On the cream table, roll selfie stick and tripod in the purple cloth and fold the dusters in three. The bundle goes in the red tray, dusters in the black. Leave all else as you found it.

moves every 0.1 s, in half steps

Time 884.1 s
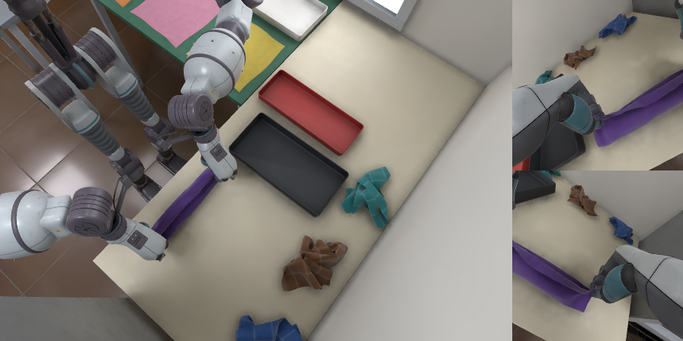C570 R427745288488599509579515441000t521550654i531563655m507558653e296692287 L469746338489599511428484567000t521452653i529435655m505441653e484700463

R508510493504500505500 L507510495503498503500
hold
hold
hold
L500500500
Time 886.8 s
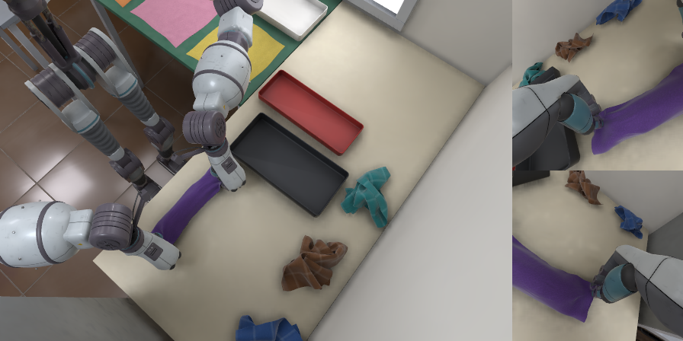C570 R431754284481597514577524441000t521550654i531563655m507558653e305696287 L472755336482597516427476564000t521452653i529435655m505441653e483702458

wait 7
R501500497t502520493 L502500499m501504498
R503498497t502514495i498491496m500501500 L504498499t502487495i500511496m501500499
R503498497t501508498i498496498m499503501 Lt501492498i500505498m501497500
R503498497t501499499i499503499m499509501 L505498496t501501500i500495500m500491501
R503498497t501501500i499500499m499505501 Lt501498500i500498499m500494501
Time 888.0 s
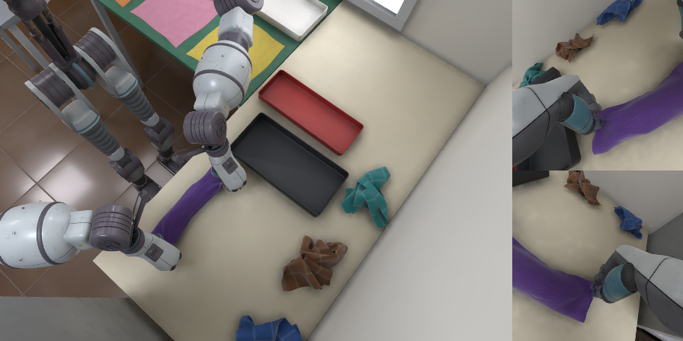C570 R432754284481597514577524441000t520551653i530566655m506560653e305696286 L473755336482597516427476564000t521452653i530434656m506438654e483701458

R503498497t502497500i499502499m500507501 L505498496t501503500i500495499m500492501
R503498497m500503501 L504498499t500501500i500498499m500497500
R503498497t502494499i500505499m500505500 L504498499t500505500i500496500m500496500
Rt500498500i500502500m500501500 L504498499t500502500i500499500m500499500
R504494499t500496500i500504500m500504500 L503494497t500505500i500496500m500496500e508494499
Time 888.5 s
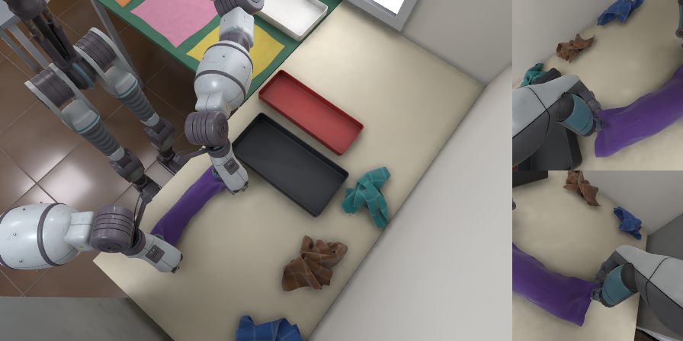C570 R433753283481597514577524441004t522545653i530570654m506569654e306696286 L474754335482597516427476564006t521455653i530429655m506429654e484701458

R502490499499502498500t499498500 L504488499497498499500t500502500i500499500m500498500
R504482499496502495500t499495500i500505500m500506500 L504482501496498495500t500504500i500495500m500495500
R501478502496502495500t500499500i500501500m500502500 L503478503496498495500t500501500i500498500m500498500
R501476502496502495500t500496500i500504500m500504500 L503476501496498495500t500504500i500495500m500496500
R503476501496502495500t500498500i500502500m500502500 L504476501496498495500t500502500i500499500m500499500
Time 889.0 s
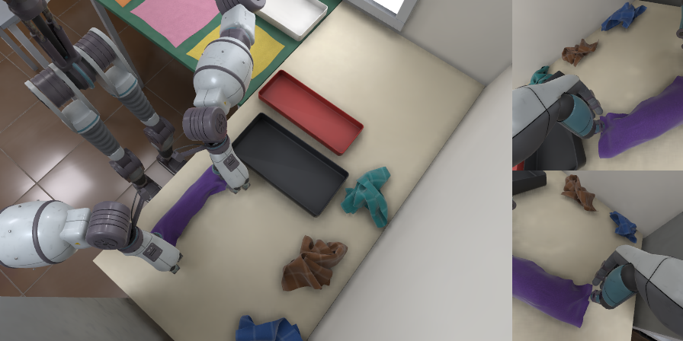C570 R433749283484598513577520439012t521542653i529574654m506574654e305696286 L475750335485598513426480564013t521458653i530425654m506425654e485700458

R503478501495502493500t500495500i500505500m500505500 L503478501495498493500t500505500i500496500m500496500
R503476501495502493500t500498500i500501500m500502500 L503476501494498494500t500502500i500499500m500499500
R502480499496502495500t500496500i500504500m500504500 L503480501496498495500t500505500i500496500m500496500
R502484499497502497500t500493500i500506500m500506500 L502486499497498497500t500507500i500493500m500493500
Rt500492500i500508500m500507500 L499492498m500493500
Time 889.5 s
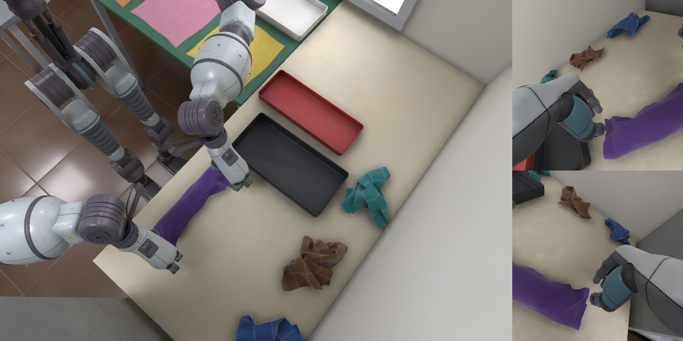C570 R434744283489599509577514437022t521537653i530579654m506580654e304695286 L476745335489599509424486563024t521464653i530420654m506420654e485699460

Rt500495500 L500498500
hold
hold
hold
R499500504t500498500i500501500m500502500 L496502501t501502500i500498500m500499500
R497502510497500499500 L493502505499500498500
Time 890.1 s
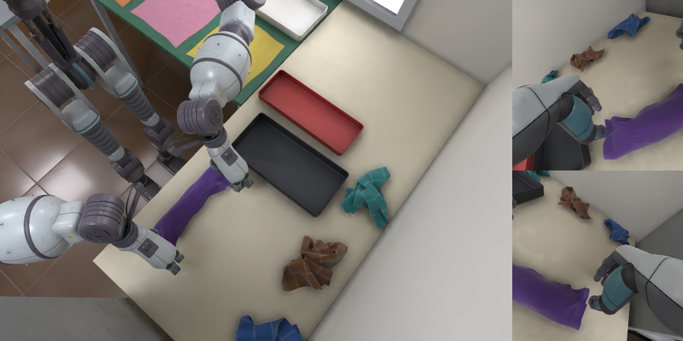C570 R434743283490599509576514437036t521530653i530586654m506586654e304695286 L476745335490599508424487563036t521470653i530414654m506414654e485700460

R493502517497500497500t500496500i500503500m500504500 L488504508497500497500t500504500i500496500m500496500
R491502522496500495500t501498500i500502500m500502500 L485504512497500497500t500502500i500499500m500498500
R489504523496500495500t501495500i500504500m500504500 L483504512496500495500t500504500i500496500m500496500
R491506522496500495500t500498500i500502500m500501500 L484502510496500495500t500502500i500499500m500499500e498500511
R493504522497500497500t500495500i500504500m500504500 L484504510496500495500t500505500i500496500m500496500
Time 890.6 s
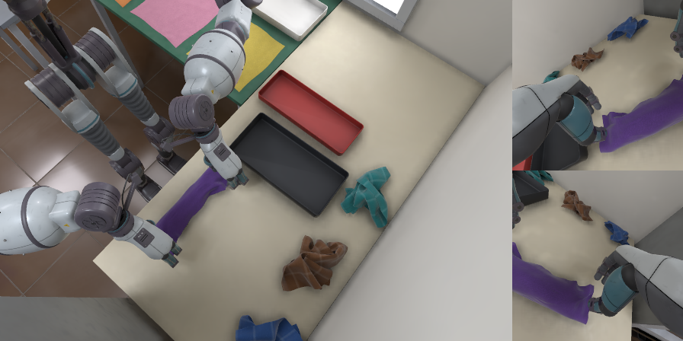C570 R432744288494600506577508437045t521525653i530591654m505591655e300696289 L472745337494600505423492563044t521474653i530410654m506410655e484701463

R491504522497500497500t500499500i500502500m500501500 L485504512497500497500t500502500i500499500m500499500
R491504522497500497500t500496500i500504500m500505500 L483506512497500497500t500504500i500496500m500496500
R490506525496500495500t500499500i500501500m500501500 L483504512496500495500t500501500i500499500m500499500
R492504524496500495500t500495500i500504500m500504500 L482504510496500495500t500504500i500496500m500495500
R491504522496500495500t500498500i500501500m500501500 L482506510496500495500t500501500i500499500m500499500
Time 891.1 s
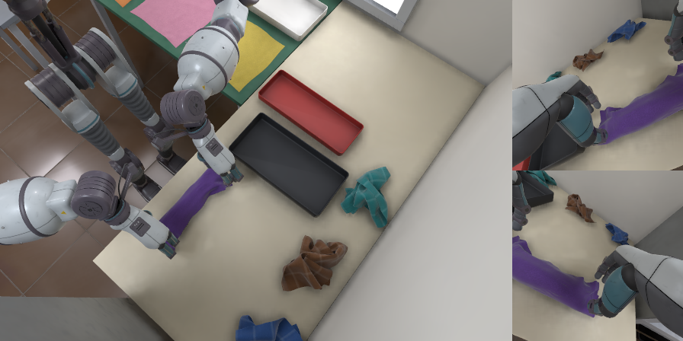C570 R430745294497600502577504436054t521521653i530595654m505595655e296698292 L468747340497600502423497564053t521478653i530406654m506405655e482702467

R493504522497500497500t500495500i500504500m500504500 L482506510t500504500i500496500m500496500
R493506522497500497500t500499500i500501500m500501500 L485506512497500497500t500501500i500499500m500499500
R494508519497500497500t500496500i500504500m500504500 L488508508497500497500t500505500i500496500m500496500
R493514515t500494500i500506500m500506500e487498507 L490512508499500496500t500507500i500493500m500494500
R496518508499500498500e492498503 L493516505m500494500
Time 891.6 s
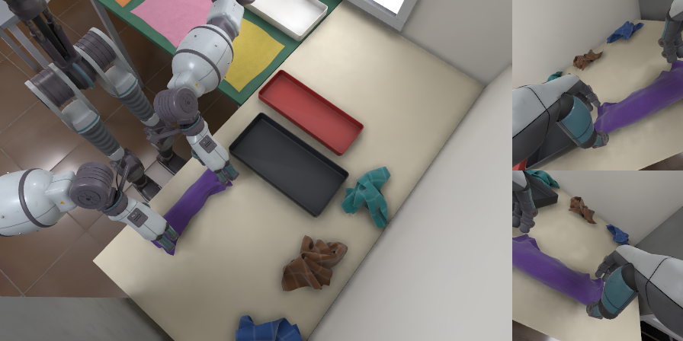C570 R428747298500600500577500436066t521515653i530601654m505601655e293699295 L465749342500600500423500564065t521485653i530399655m506399655e479703470

R498520501 L498518501
R498524501 L498526501
R500520500 L500520500
R500518500 L500518500
R498518501 L500518500
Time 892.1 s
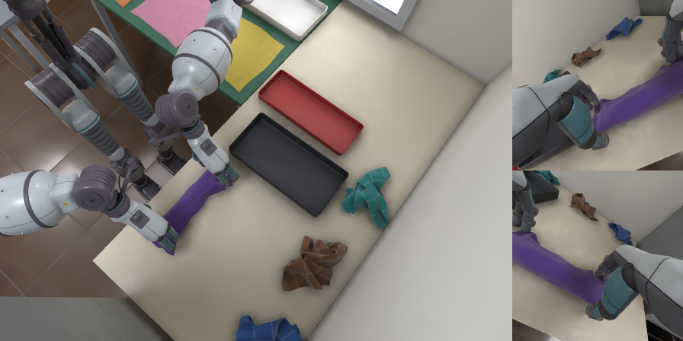C570 R428752298500600500577500436070t521513653i530603654m505603655e292699296 L465754342500600500423500564069t521487653i530397654m506397655e477704470

R500514500 L500516500e501498502
R500512500 L500512500
R500510500 L500510500
R498512501 L500510500
R500508500 L500508500
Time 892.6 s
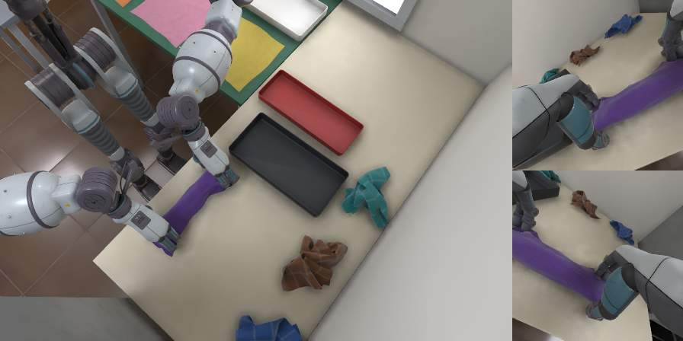C570 R428756298500600500577500436070t521513653i530603654m505603655e292700297 L465757342500600500423500564069t521487653i530397654m506397655e477704471

R502504499 L500504500
R502502499 L500504500
R500502500
hold
Rm501500500
Lm500499500
Rt501503500i500499500 Lt501498500i499502500m500502500
Rt501507500i500496500m500498500
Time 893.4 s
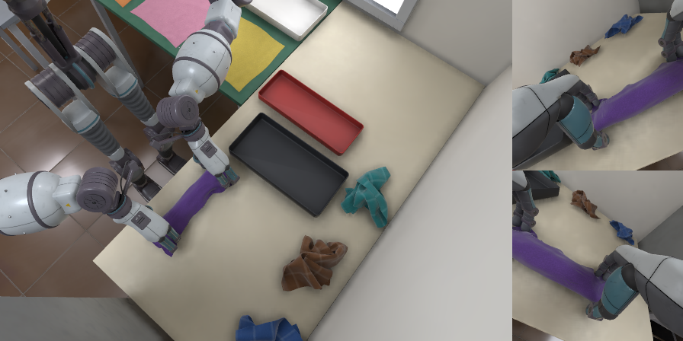C570 R428756298500600500577500436068t521514653i530602654m506603654e292700298 L465757342501600500423501564068t521486653i530398654m506398654e477704471

Rt500502500i500498500m500499500 Lt500496500i500504500m500503500
Rt500502500i500497500m500496500 Li500502500m500501500
Rt500508500i500495500 Lt501489500i500507500m500503500
Rt500501500i500499500m500499500 Lt501481498i500512499m500506499
Rt500501500i500498500m500499500 Lt501480497i500513498m500507499
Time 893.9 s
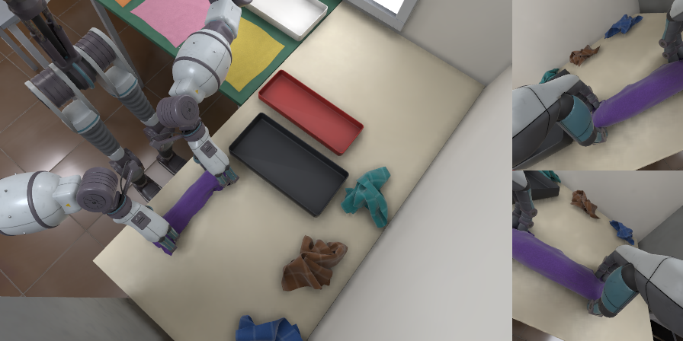C570 R428756298500600500577500436057t522521653i530597654m506600654e292700298 L465757342501600500423500564052t522476653i530405654m506402654e477704471

Rt500496500i500501500 Lt499508500i500496500m500500501
Rt500498500 Lt499515502i500490501m500497501
Rm499499500 Li500488502
Li500493501m500496501
Lt500503500
Lt500499500i501500500m500501500
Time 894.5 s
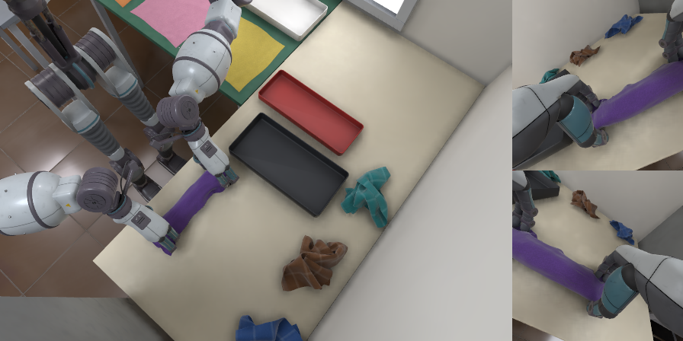C570 R428756298500600500577500436060t521518653i530598654m505599654e292700298 L465757342501600500423501564063t521483653i530398655m506401655e477704471

Rt500505500i500497500m501499500 Lt500498500i500502500m500502500
Rt500501500i500499500 Li500503500m500503500
Rt500503500i500498500 Lt500498500i500504500
Rt500507500i500495500m500497500 Lt500498500i500504500
Rt500509499i500494500m500496500 Li500504499m500501500
Rt501514498i500490499m500494499 Lt500497500m500502500
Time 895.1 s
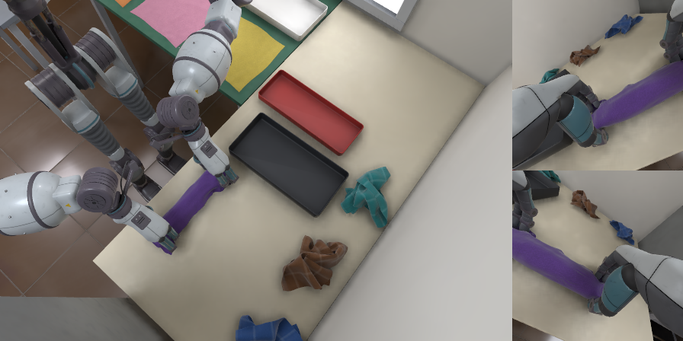C570 R428756298500600500577500436051t522524653i530594654m506596654e292700298 L465757342501600500423501564058t521481653i530402655m506404654e477704471

Rt501513498i500491499m500493499 Lt500498500m500501500
Rt500507499i500495499 Lt501491499i500505500m500503500
Rt499501500i500498500m500496500 Lt501484497i500509499m500505499
Rt499497501 Lt501482497i500511499m500507499
Rt499497501i500501501 Lt499505501i500497501m500498501
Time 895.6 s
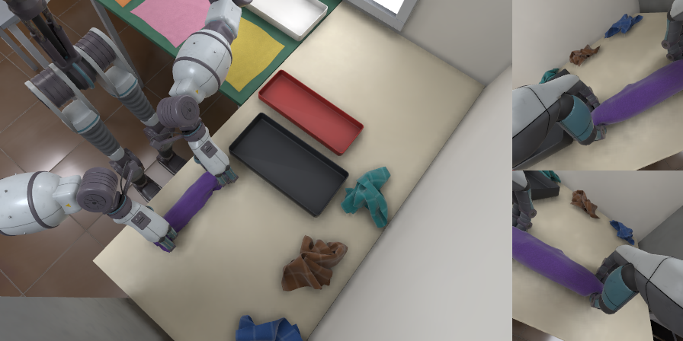C570 R428756298500600500577500436031t522535652i530585654m506588654e292700298 L465757342500600500423500564035t522466651i530413653m506410654e477704471

Rt500497501 Lt499509502i500495501m500498501
Rt500495501i500503501m500502501 Li500494501
Rt500492501i500505501m500503501 Li500497501
Rt500493500i500505500m500504500 Lt500502500
Rt500495500i500505500m500502500 Lt500502500
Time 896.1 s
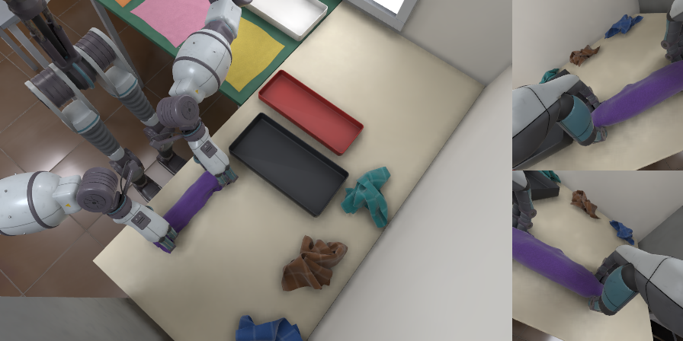C570 R428756298500600500577500436043t522527653i530589655m506590654e292700298 L465757342501600500423501564047t521475653i530408655m506408654e477704471

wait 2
Li500499500
Rt500502500i500499500 Li500501500
Rt500506500i500497500m500499500 Lt501493499i500506499m500502499
Rt500502500i500499500 Lt501486498i500510498m500505499
Rt500503500i500498500 Lt502481496i500513497m500506498
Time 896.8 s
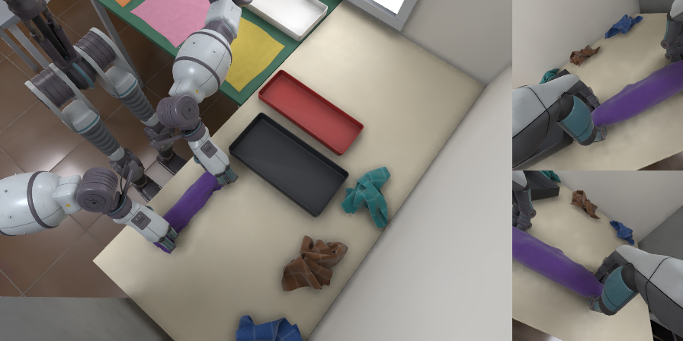C570 R428756298500600500577500436042t522528653i530590655m506591654e292700298 L465757342501600500423501564038t522470652i530413654m506410654e477704471

Rt501511498i500492499m500496499 Lt502478494i500515496m500508498
Rt502521495i500486497m500493498 Lt501485496i500510498m500507499
Rt502526493i500482496m500490498 Lt500490498i500507499m500506500
Ri500487496m500491498 Lt500497500m500504500
Rt501512497i500491498m500493499 Li500504500m500504500
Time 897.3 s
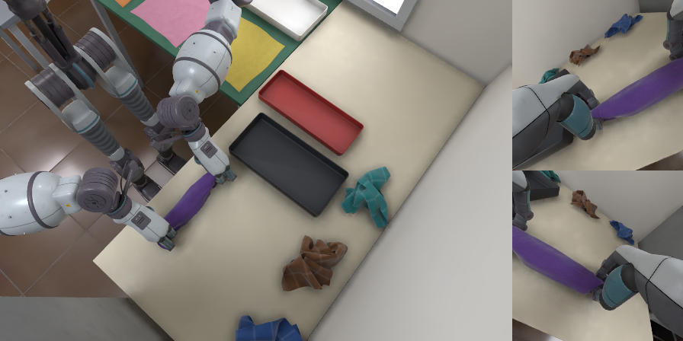C570 R428756298500600500577500436005t524552648i530574651m506580652e292700298 L465757342500600500423500564006t523450648i530427651m506420652e477704471

Rt500505499m500495500 Lt499501501i500502500
Rt500506499i500493499m500496500 Lt499500501m500503500
Rt500504499i500494499m500497500 Lt499500501i500501500
Ri500493499m500497500 Lt500494499i500505499m500504500
Rt500503500i500494499
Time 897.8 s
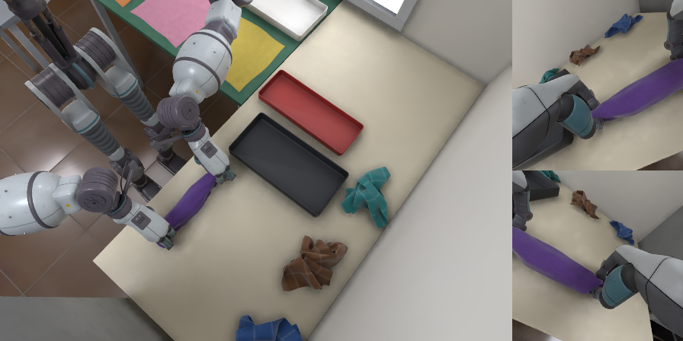C570 R428756298500600500577500436002t523551649i530573653m506575652e292700297 L465757342500600500423500564004t523451650i530429652m506424653e477704471

Rt500508497i500491497m500496499 Lt501487495i499510497m500506498
Rt500509497 Lt501486495i499511497m500506498
Rt501515495i499487496m500494499 Lt501484494i499512496m501506498
Rt501516494i499486495 Lt501483494i500513496
Rt501517493i499485495m500494498 Lt502482493i500514495m500505499
Rt501518493i500484495m500494498 Li500515495
Lt502481492i500516494m500506498
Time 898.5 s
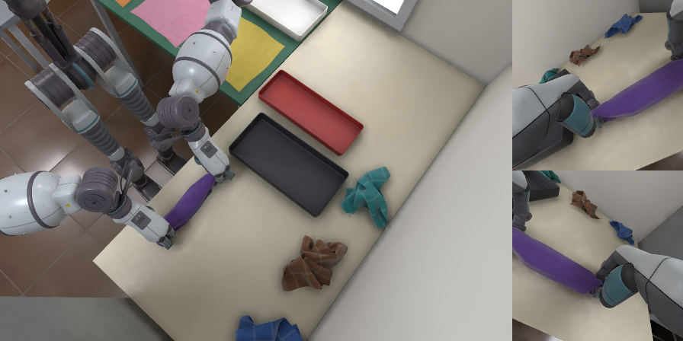C570 R428756298500600500577500436000t523552650i530573654m506572653e292700297 L465757342500600500423500564000t523450650i530429653m506429652e477704471

Ri500483494m501493498
Rt501520492 Li499516494m501506498
Ri499482493m500493497 Lt501480492
Rm500493497
Li500517494
Lt502479492m500506498
hold
R500502500 L500500500t501478491i499517493
R500500500 L500498500i499518493m500507497
R500496500 L500496500
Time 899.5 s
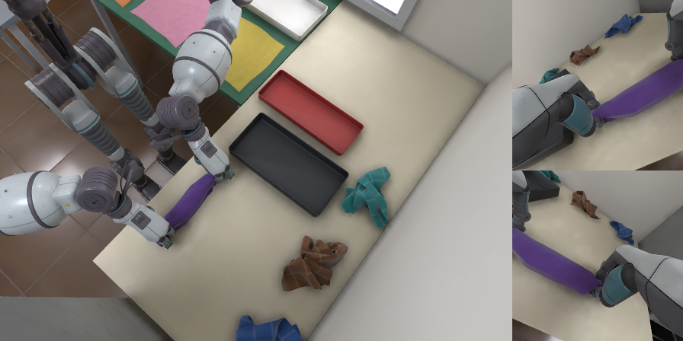C570 R428755298500600500577500436000t524551651i530573654m506571653e292700297 L465757342500600500423500564000t523450651i530430654m506430653e477704471

R500494500m500493497 L500492500t501477491
R500492500t501521491 L500490500
R500490500 L500488500
R500490500m501493497 L500490500i498519492m501507497
R500490500 L500490500
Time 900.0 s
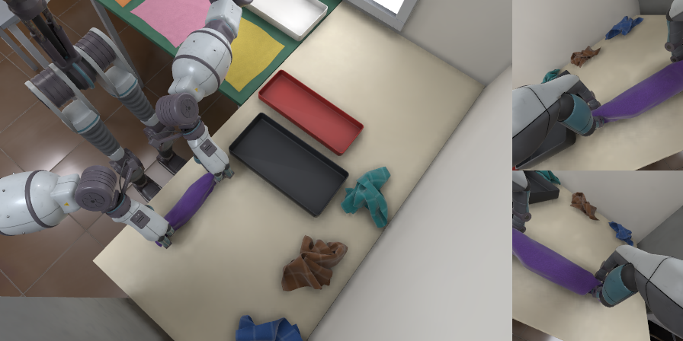C570 R428754298500600500577500436000t524551651i530572654m505571653e292700297 L465755342500600500423500564000t523450652i531430654m506431653e477704471

R500490500 L500492500t502476490
R500488500 L500490500
R500488500 L500488500
R500486500 L498486501
R500486500 L500486500
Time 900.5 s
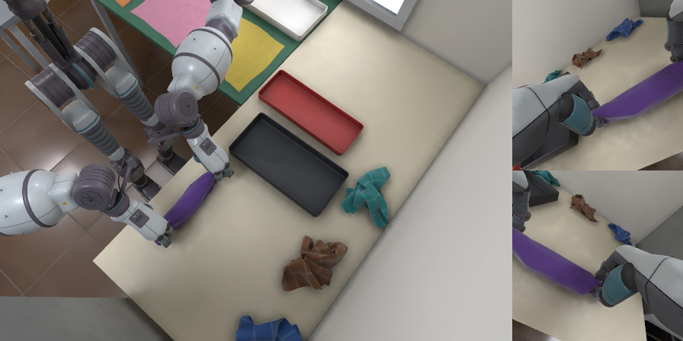C570 R428751298500600500577500436000t524551651i530572654m506571653e292699296 L465752342501600500423500564000t523450652i529429654m506431653e478704470

R500484500 L499484498
R500484500 L499484498
R502484499 L499482498
R502484499 L502484499e511494496
R502482499 L502484499
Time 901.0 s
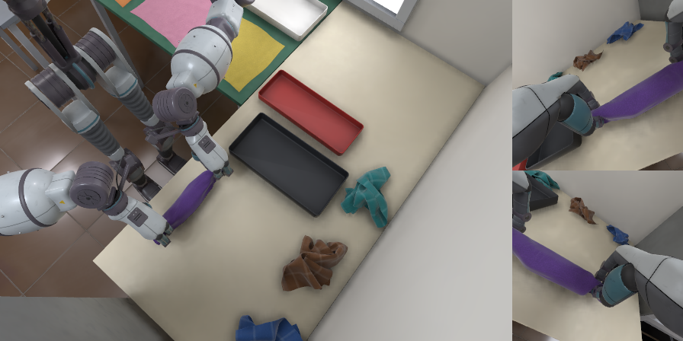C570 R429746298500600500577500436000t524551651i530572654m506571653e293699295 L465748342500600500423500564000t523450652i529429654m506431653e479703469

R500486500 L500486500
R502490499 L500488500
R500496500 L500494500
hold
hold
hold
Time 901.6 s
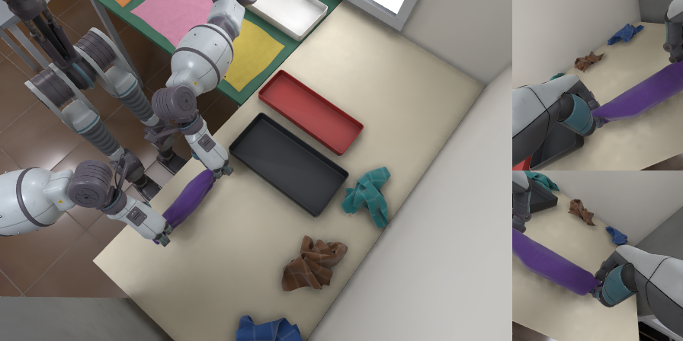C570 R429744298500600500577500436000t524551651i530572654m506571653e294699295 L465746342500600500423500564000t523450652i529429654m506431653e480702469

R503494501 L503496501
R507488502500498500500 L503490503
R511484502 L506486506498498501500
R513486502500496500500 L507484508498496501500
R516486503499496498500 L510484509500496500500
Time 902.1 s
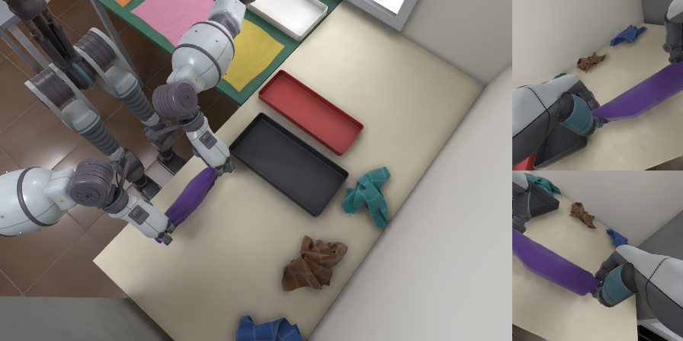C570 R431742299500600500578500438000t524551651i530572654m506570653e296699294 L466743343500600499422501562000t523450652i529429654m506431653e480702470

R518484504499496498500 L510484509499496498500
R521484505499494498500 L510486511499494498500
R525484506500494500500 L512486515500494500500
R530488506500494500500e530504489 L516488516500494500500
R534492507499492498500 L519492519499492498500
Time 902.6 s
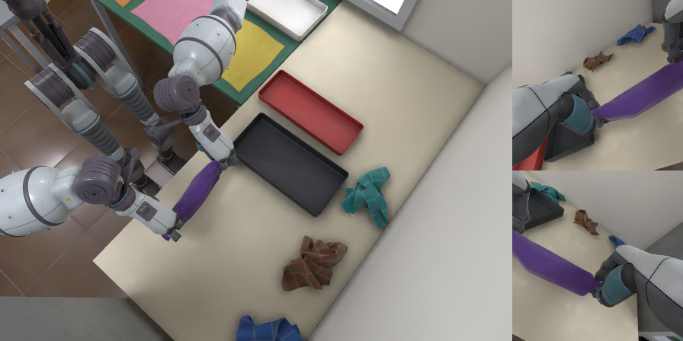C570 R437738300501600499581499441000t524551651i530572654m506570653e301700292 L470739346501600499419502558000t523450652i529429654m506431653e481700472

R539496509499490498500 L521496522499490498500
R547496513499488498500 L525496527499490498500e506488523
R557494516499488498500 L530496532499488498500e508484529
R564496518499486498500 L534496537500486500500e505484532
R571498521499484498500 L536496540500484500500e502484535
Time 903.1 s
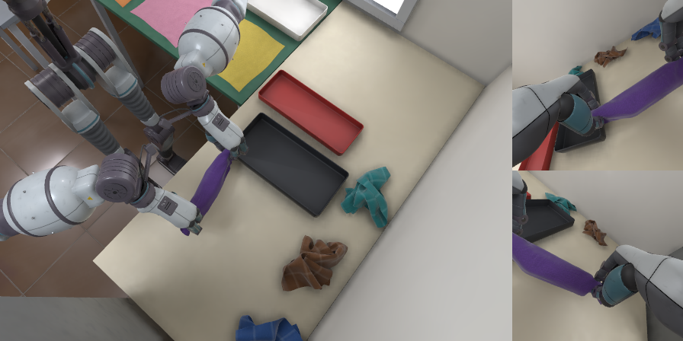C570 R451737304502600499587497451000t524551651i530572654m506570653e313703292 L477738354502600498413503549000t523450652i529429654m506431653e482698479

R574498525499482498500 L537498544499482498500e500484536
R580498529499482498500 L538500546499480498500e501484538
R583498532499480498500 L538498548499480498500
R584498534499480498500 L536498549499480498500
R582498535501480497500 L536500549501480497500
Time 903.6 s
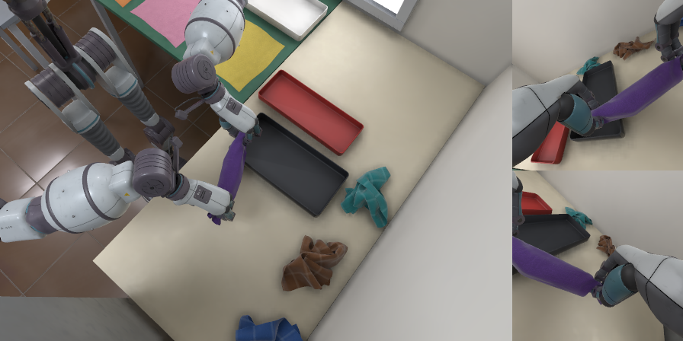C570 R472737312503600498594497466000t524551651i530572654m506570653e333707292 L486738366504600498406505534000t523450652i529429654m506431653e482694488

R578498536501480497500 L534500547501480497500
R579500538501480496500 L532500548499480498500e499482534
R580500542499480496500 L530500549499480498500e499480534
R584500545499478496500 L531500551501478497500e499482532
R586498546501478497500 L530498549502478499500e497484529
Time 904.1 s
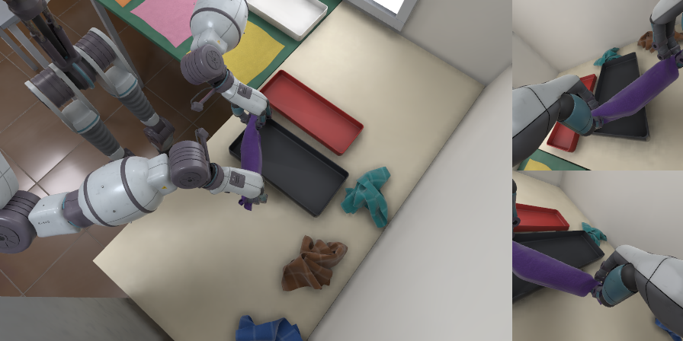C570 R492737322505600499599495484000t524551651i530572654m506570653e352707295 L494738378506600499402506516000t522450652i529429654m506431653e481689497

R584500547501478497500 L529500547500478500500e497486527
R583500549501478497500 L529502547499476498500e497488527
R582500552501478496500 L529502547501476497500
R582498552501478496500 L528498543501478497500
R580500552501478497500e576478518 L527498541501478497500
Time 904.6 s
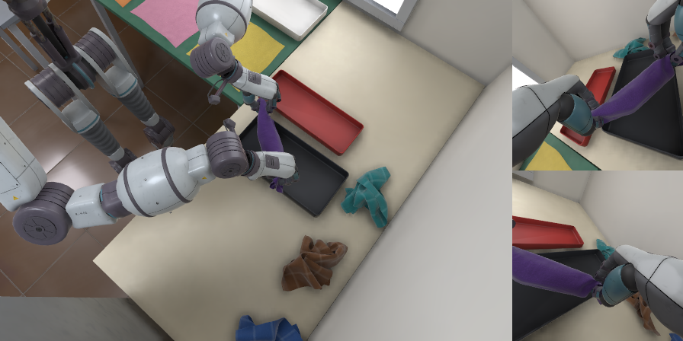C570 R511737333507600500600493501000t524551651i530572654m506570653e373705299 L501738388507600500400507498000t522450652i529430654m506431653e480686503

R576500552501478497500 L525502540501480497500
R571500551501480496500 L525500540501480497500
R565502553501480496500 L522504537502480499500
R560502551501482497500 L518502534499480498500
R559498547501482497500 L519500529499482498500
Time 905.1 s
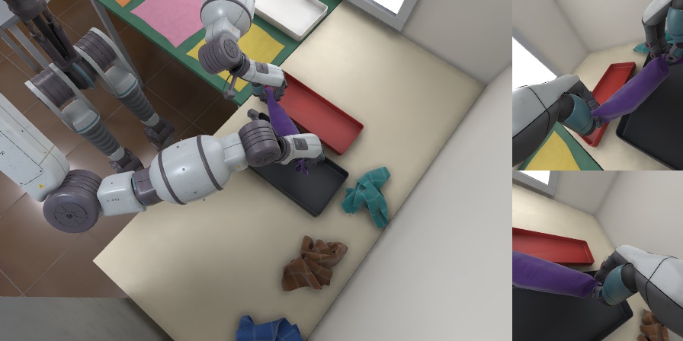C570 R531737348508600501598492521000t524551651i530572654m506570653e391700305 L507739399509600501403509479000t522450652i529430654m506431653e479684507

R555502546501484497500 L517502530501484497500
R553502547501484497500 L516502528502484499500e501492508
R550502546501484497500 L516504526502484499500e502494506
R547502543501484497500 L517502524501484497500
R544506542501486497500 L517506524501486497500
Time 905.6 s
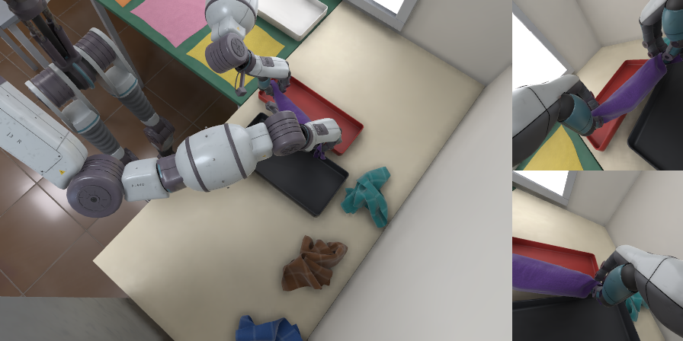C570 R543738360509600503593491534000t524551651i530572654m506570653e405695313 L512740406510599504407510466000t522450652i529430654m506431653e478683509

R542504540501488497500 L516504520499486498500
R539500539501488497500e543476525 L516502520500486500500
R537504538501488497500e541468515 L511504519502488499500
R534506535501488497500e542460506 L512504517501488497500
R532502531501490497500e541458502 L512506515501490497500
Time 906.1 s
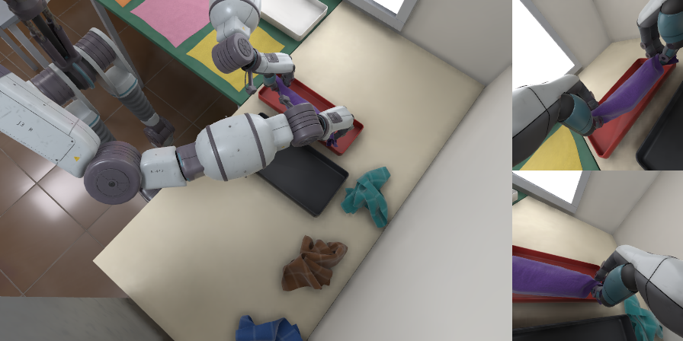C570 R552739369510599505590489543000t524552651i530572654m506570653e416688318 L515741410510599505411511457000t522450652i529430654m506431653e477684510

R529502528501490497500e539458501 L511506513500490500500
R527504529501490497500e537460504 L509504514500490500500
R525502527501492497500e536460506 L508504512500492500500
R521502522500492500500e531468510 L508504510502492499500
R518502521500494500500e526474514 L509502507501494497500
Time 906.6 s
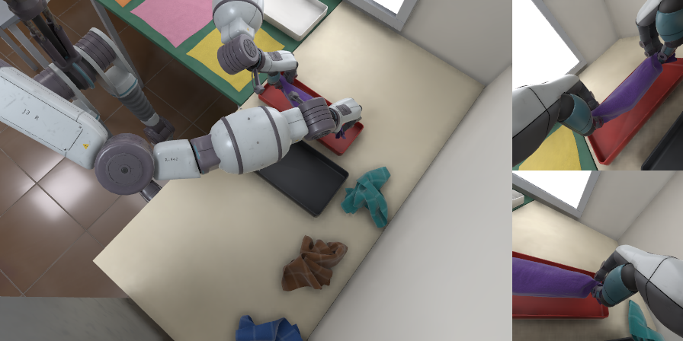C570 R559740376510599506585488551000t524552651i530572654m506570653e426677320 L518742413510599506415512449000t522450652i529430654m506431653e476684510

R516504520502494499500e522480515 L506502506499494498500
R514500514501494497500e517482513 L506502506500494500500
R508498510e512488509
L499502503
hold
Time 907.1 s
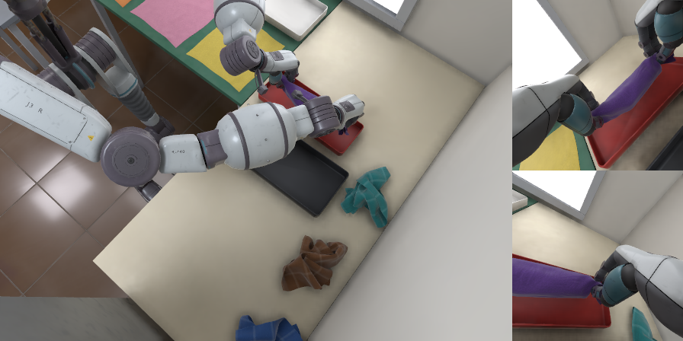C570 R562741379511599507584488553000t524552651i530572654m506570653e429674323 L519743415510599507416512447000t522450652i529430654m506431653e476685510

hold
L500498500
hold
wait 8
R500502500 L499502498
R499506498499500503500e508488497 L497506499498500501500
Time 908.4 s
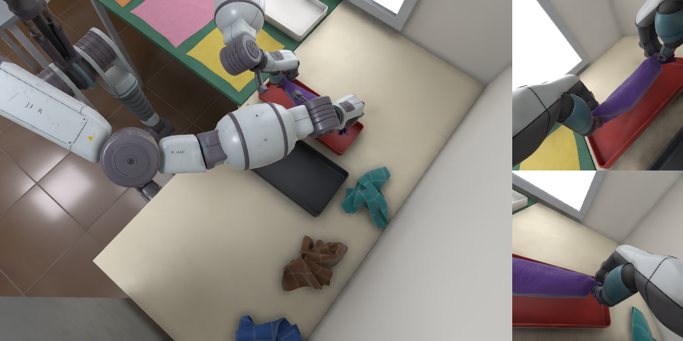C570 R562741379511599507584487553000t524552651i530572654m506570653e429674322 L519743415510599507416512447000t522450652i529430654m506431653e476685510

R499512496497498503500e512482498 L497512497497498503500
R498514494497498503500e512482498 L496516495497498503500
R496518495498498505500e510486503 L498518494497498503500
R496518495498498505500e510488503 L496520495497498503500
R498516494498496505500e510486505 L496516495498496505500
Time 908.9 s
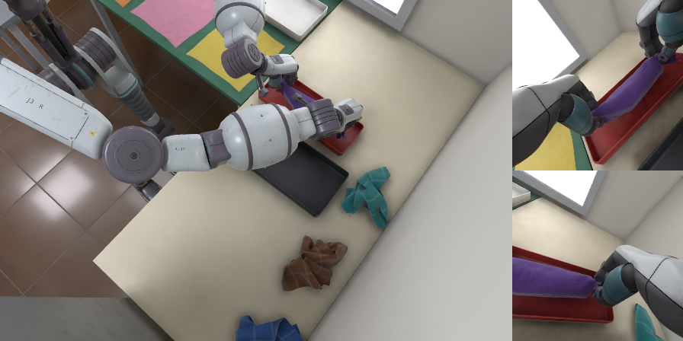C570 R561745378507600504583492555000t524552651i530572654m506570653e432670323 L518747413508600504417509445000t522450652i529430654m506431653e475687509

R498516494e511488507 L496518495498498505500
R499516496497498503500e510490511 L499516498498498505500
R502514499496498506500e510494518 L500514500495498504500
R502512506496496508500e516496526 L501512504496496506500
R504512505496496506500e517494530 L502510506494496506500
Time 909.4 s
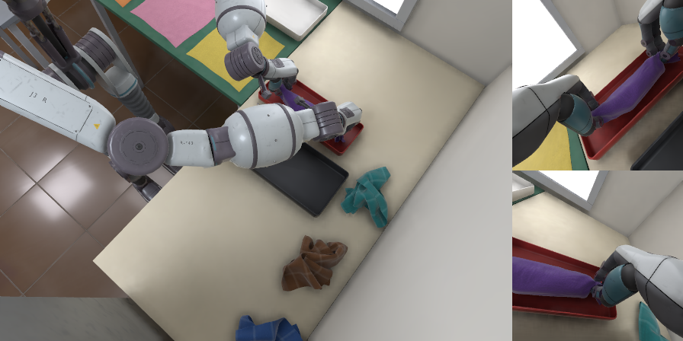C570 R560750377502600502582497557000t524551651i530572654m506570653e434669326 L517751413503600502418503443000t522450652i529430654m506431653e474688509

R508506504496496506500e518488532 L506506506494496506500
R506508504494498506500 L505508507496498506500
R505512507496498506500 L505512507496498506500
R506506506495498504500 L506508506498498505500
R506506504i499482493 L505506507
